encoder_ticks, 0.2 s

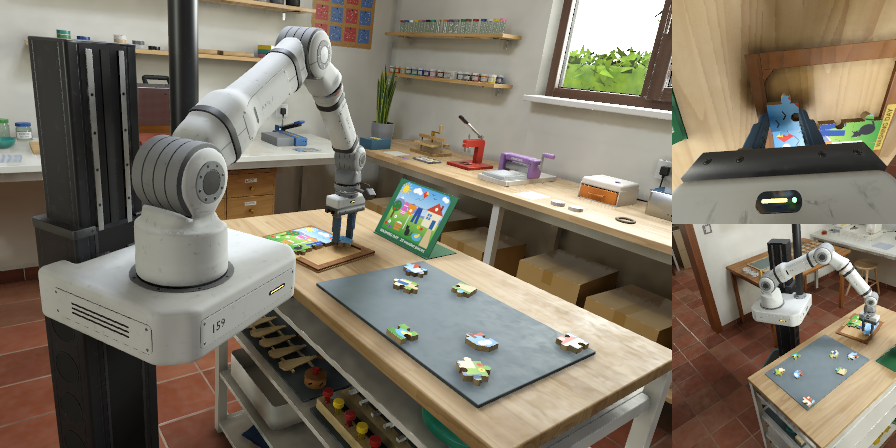R joints -91 55 83 0 42 108, 47 625 37, 0 0 -100, -29 -96 0, 43. Torso joints 525. Base. Camera 617 -569 507, -42 85 -31, 88 47 8
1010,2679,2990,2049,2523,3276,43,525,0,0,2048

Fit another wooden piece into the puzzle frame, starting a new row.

1010,2680,2990,2049,2522,3276,33,525,0,0,2048
